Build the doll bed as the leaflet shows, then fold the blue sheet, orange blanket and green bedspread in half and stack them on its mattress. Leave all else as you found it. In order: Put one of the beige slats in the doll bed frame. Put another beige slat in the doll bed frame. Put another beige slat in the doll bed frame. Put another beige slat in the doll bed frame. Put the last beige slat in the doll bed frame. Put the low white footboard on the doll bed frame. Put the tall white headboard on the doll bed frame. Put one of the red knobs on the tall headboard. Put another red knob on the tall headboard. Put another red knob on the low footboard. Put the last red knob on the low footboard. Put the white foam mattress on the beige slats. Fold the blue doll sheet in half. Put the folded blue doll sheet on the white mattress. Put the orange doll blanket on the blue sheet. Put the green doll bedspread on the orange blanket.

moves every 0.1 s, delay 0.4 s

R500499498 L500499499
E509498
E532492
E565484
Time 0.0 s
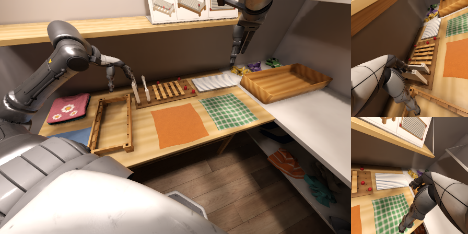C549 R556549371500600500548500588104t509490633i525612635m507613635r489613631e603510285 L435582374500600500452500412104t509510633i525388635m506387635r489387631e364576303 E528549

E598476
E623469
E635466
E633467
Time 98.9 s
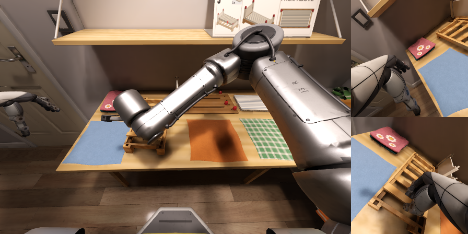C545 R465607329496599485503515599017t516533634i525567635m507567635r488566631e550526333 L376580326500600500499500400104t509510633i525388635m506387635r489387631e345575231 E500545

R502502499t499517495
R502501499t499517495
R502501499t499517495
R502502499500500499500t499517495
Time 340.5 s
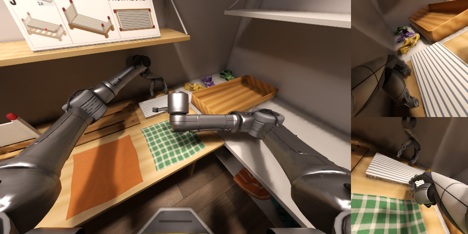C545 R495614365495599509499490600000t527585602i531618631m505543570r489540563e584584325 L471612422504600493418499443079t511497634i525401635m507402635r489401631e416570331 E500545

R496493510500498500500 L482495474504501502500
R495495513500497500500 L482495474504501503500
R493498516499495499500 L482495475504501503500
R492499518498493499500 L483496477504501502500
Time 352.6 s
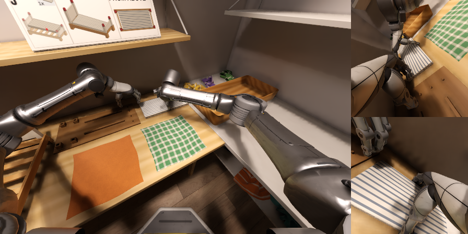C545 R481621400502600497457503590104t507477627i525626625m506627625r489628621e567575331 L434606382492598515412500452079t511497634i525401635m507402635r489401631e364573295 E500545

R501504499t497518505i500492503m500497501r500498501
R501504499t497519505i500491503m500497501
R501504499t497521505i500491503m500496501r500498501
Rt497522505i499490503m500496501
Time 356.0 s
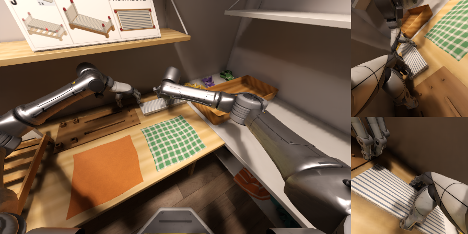C545 R481618400502600497456503590099t510497633i526612634m507612633r488617628e567574331 L434606382492598515412500452079t511497634i525401635m507402635r489401631e364573295 E500545

Rt494530499
Rt493530499m499488500
Rt493529499
Rt493528499r500501500
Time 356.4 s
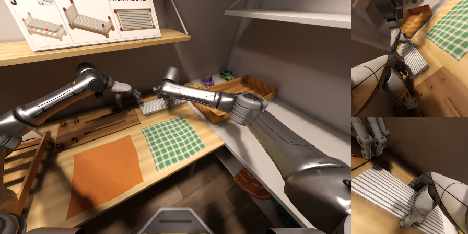C545 R481618400502600497456503590093t510498634i527607635m508607636r488618628e567574331 L434606382492598515412500452079t511497634i525401635m507402635r489401631e364573295 E500545

Rt492528499
Rt492527499
Rt492527499
Rt491526499m500491500r500499500
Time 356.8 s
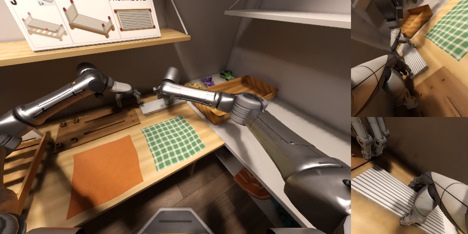C545 R481618400502600497456503590088t510501634i527605636m508605636r488617628e567574331 L434606382492598515412500452079t511497634i525401635m507402635r489401631e364573295 E500545

Rt491526499i499484501
Rt492528497i499481500m500488499
Rt491528497
Rt491528498i499483501r500501500
R501497498t491529498 L501498497
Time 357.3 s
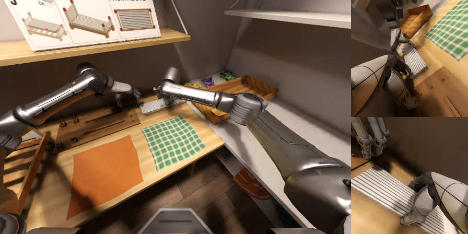C545 R481618400502600497456503590086t511503634i527604636m508605636r488617628e567574331 L434606382492598515412500452079t511497634i525401635m507402635r489401631e364573295 E500545

R501495498t491528498 L502497495
R502494498501500501500t491528497 L503496493
R503493497t490528497r500499500 L503495491501500501500
R503492497501499501500t490528497 L503494489
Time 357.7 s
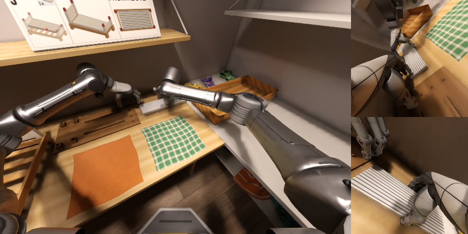C545 R481618400502600497456504590084t511502634i527602636m508603635r488617628e567574331 L434606382492598515412500452079t511497634i525401635m507402635r489401631e364573295 E500545

R503491496501499501500t490527497m500491500 L503494488501500500500
R504491496501499501500t490527497 L503495489501500500500
R505491495501498501500t489527497r500501500 L503495489501500501500
R508490493501497500500t489526498m499490500 L504494489
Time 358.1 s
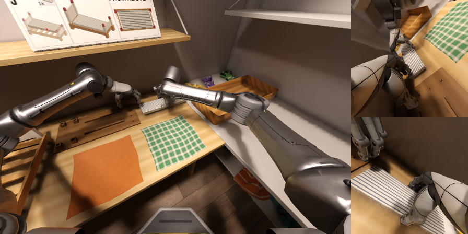C545 R481615400501600498456502590083t511504634i527602636m508603635r488617628e569573331 L435605379491598516412500452079t511497634i525401635m507402635r489401631e363572294 E500545

R511489491501497500500t489526498 L504494489
R512488489501496500500t489526498 L503495489501500500500
R513488488500496499500t489527497r500499500 L503495488501500501500
R514488488500496499500t489527497e517491498 L503494489501500501500
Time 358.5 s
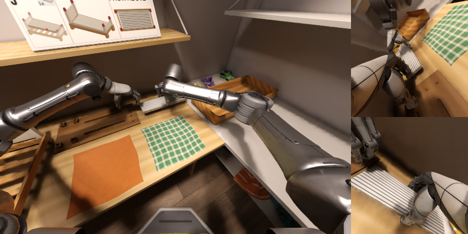C545 R483612398500600500454500589082t511505634i527602636m509603635r488617628e572572331 L436603375490598518412500452079t511497634i525401635m507402635r489401631e361571291 E500545

R514488488500495499500t488527497m500491500 L504494489
R514488488500495499500t488527497 L504494490
R515487488500496499500t488527497r500501500 L504493491
R515488488500495499500t488526497 L505492491501500501500
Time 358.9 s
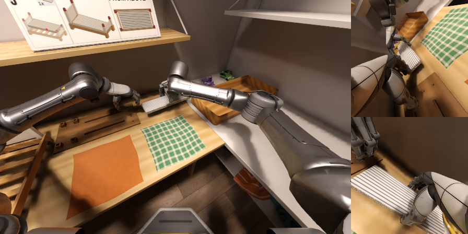C545 R488607394501600501449500586082t511504634i527602636m508602635r488617628e580570330 L437601370489598519412500452079t511497634i525401635m507402635r489401631e359570289 E500545

R515488488500494500500t488526497 L506491492
R516487489500492500500t488526497 L506491492500501500500
R516487489500491499500t488526497r500499500 L506491492
R515487489500490499500t487526497 L506491492
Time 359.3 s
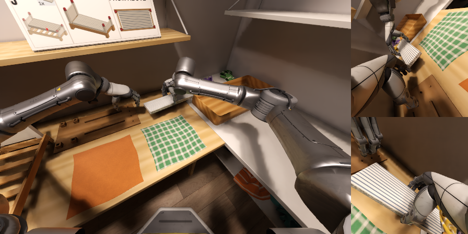C545 R493602388502600501442500582082t511505634i528602636m509603636r488617628e588567328 L438598366489597520412500452079t511497634i525401635m507402635r489401631e359568288 E500545

R514487488500489500500t487526497 L506491493
R514487488500488500500t487526497i498485501 L506492493
R514487489500488500500t487526497r500501500 L506492492
R513486489499488500500t487526497 L505491492500501500500
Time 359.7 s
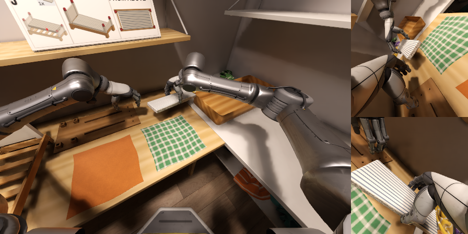C545 R499597384502600502432500573082t511505634i528602636m509603636r488617628e595564326 L440595363489597520412500452079t511497634i525401635m507402635r489401631e358567288 E500545

R513487488499488500500t487526497 L505491492
R513486488499488500500t487526497r500499500 L505491492
R514487488499488500500t486526497 L506491493501500501500
R513487488500488500500t486526497 L506491493
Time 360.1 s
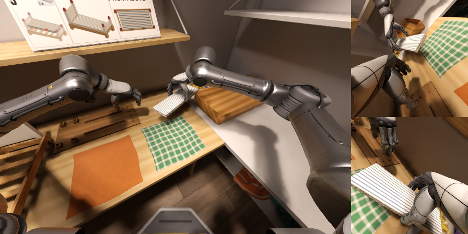C545 R505592379501600502420500560081t511505634i528602636m509603636r488617628e602560323 L443591360489597520412500453079t511497634i525401635m507402635r489401631e358565289 E500545

R513487488500488500500t486526497i499485501r500501500 L505492492
R513486489499488500500t486526497 L505491492500501500500
R513487489499488500500t486526497 L505491492
R513488489499489501500t486526497r500499500 L505492493
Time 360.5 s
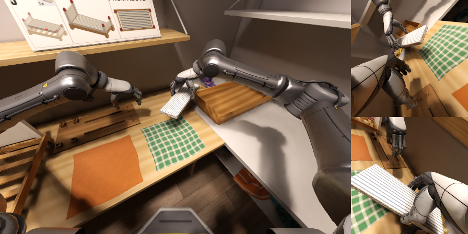C545 R510587374501600502410500544081t511505634i528602636m509603636r488617628e608556320 L445588358489597521412500453079t511497634i525401635m507402635r489401631e358563290 E500545

R512489489499490501500t486526497 L505493493
R509491492500492500500t486526497 L504494494
R506493494500494500500t486526497r500501500 L503495496
Rt486526497
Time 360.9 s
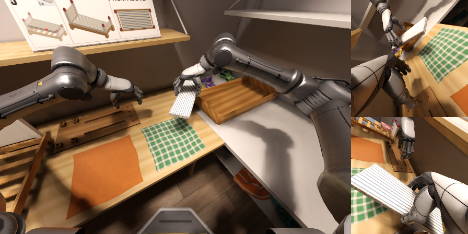C545 R516581369500600502404500526081t511505634i528602636m509603636r488618628e612554318 L447584354489597522411500454079t511497634i525401635m507402635r489401631e358561290 E500545

Rt486526497
R500499499t486527497r500499500
Rt486527497
Rt486527497
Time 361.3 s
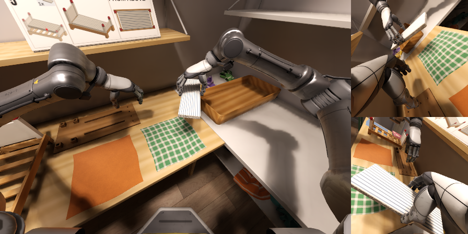C545 R519578366500600502401499515081t511505634i528602636m509603636r488617628e613553317 L448582353489597521411500454079t511497634i525401635m507402635r489401631e358560291 E500545

Rt486527497r500501500 B497504504
Rt486527497 B492512511
Rt486527497 B486521519
Rt486527497i499486501r500499500 B481529526
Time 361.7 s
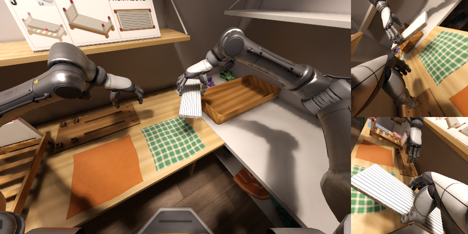C545 R519578366500600501401500516081t511505634i528602636m509603636r488617628e613553317 L448582353489597521411500454079t511497634i525401635m507402635r489401631e358560291 E500545

Rt486527497 B476536532
Rt486527497 B471542538
Rt486527497r500501500 B467547543
Rt486527497 B464550547
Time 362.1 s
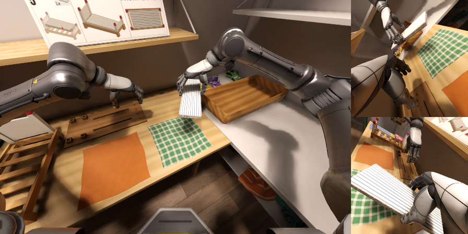C545 R518578365499600501401499516081t511505634i528602636m509603636r488618628e612552316 L447582352488597521411499454079t511496634i525401635m507402635r489401631e357560290 E500545

Rt486527497 B463553549
Rt486527497r500499500 B462554550
Rt486527497 B461554550
Rt487527497 B462553549
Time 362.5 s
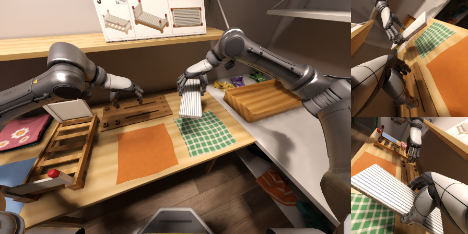C545 R519578366500600501401499516081t511505634i529602636m509603636r488618628e613552316 L448582352489597521411500454079t511497634i525401635m507402635r489401631e358560290 E500545

Rt487527497m500491499r500501500 B465550546
Rt487527497 B468546542
Rt487527497 B472541538
Rt487527497r500499500 B476534532
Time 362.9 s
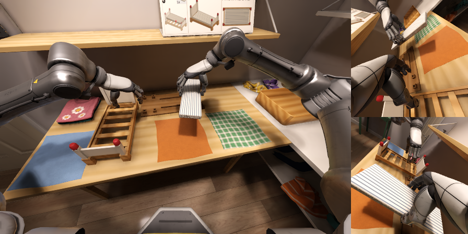C545 R519578366500600501401500516081t511505634i529602636m509603636r488617628e614552316 L448582353489597521411500454079t511497634i525401635m507402635r489401631e359560290 E500545

Rt487527497 B481527525
Rt487527497 B487520518
Rt487527497 B493511511
Rt487527497r500501500
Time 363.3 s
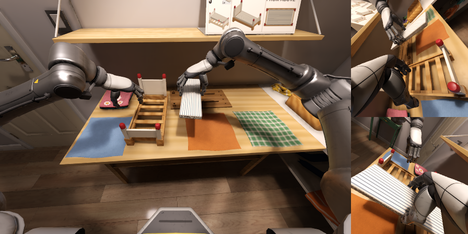C545 R519578366500600501401500516081t511505634i529602636m510603635r488618628e615553317 L448582353489597521411500454079t511497634i525401635m507402635r489401631e360560291 E500545

Rt487527497
Rt487527497
Rt487527497
Rt487527497r500499500
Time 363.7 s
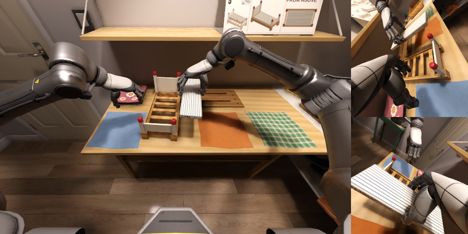C545 R519578366500600501401500516081t511505634i529602636m510603635r488617628e614553317 L449582353489597521411500454079t511497634i525401635m507402635r489401631e360560291 E500545

Rt487527497
Rt488527497
Rt488527497r500501500 L501499499
R501499499t488527497
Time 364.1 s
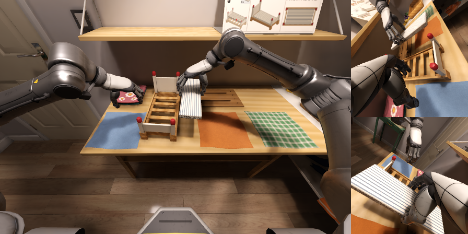C545 R519578366500600501401500516081t511505634i529602636m510603635r488618628e613553317 L448582353489597521411500454079t511497634i525401635m507402635r489401631e358560291 E500545

Rt488527497
R498499499t488527498i498486501r500499500 L499499499
R494499500t488527498 L496499498500502500500
R489498502500499500500t488527497 L492499497499503499500
R482498504t488527497 L488499495498504499500
